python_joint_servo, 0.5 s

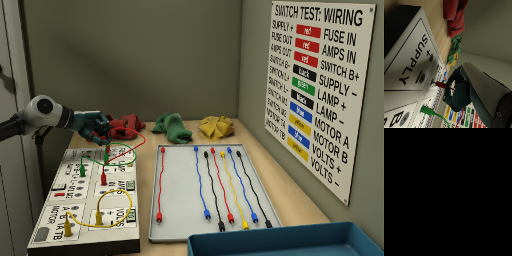R joints -11 20 113 -14 -41 -31, 452 -397 79, 44 -72 -54, 85 52 0, 0, tips 17 37 107, 19 52 108, 7 45 63, -11 43 56, -22 42 50. Torso joints 348. Base. Camera -159 -1396 503, 66 69 -31, 72 -69 0
arm.servo_j([-0.197, 0.356, 1.969, -0.252, -0.723, -0.535])
arm.gripper.move(0.000)
arm.move_thumb(0.017, 0.037, 0.107)
arm.move_index(0.019, 0.052, 0.108)
arm.move_middle(0.007, 0.045, 0.063)
arm.move_ring(-0.011, 0.043, 0.056)
arm.move_little(-0.022, 0.042, 0.050)
torso.move(0.348)
base.move(0.000, 0.000, 0.000)

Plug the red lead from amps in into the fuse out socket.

arm.servo_j([-0.205, 0.337, 1.966, -0.281, -0.707, -0.535])
arm.move_thumb(0.019, 0.051, 0.098)
arm.move_index(0.022, 0.039, 0.099)
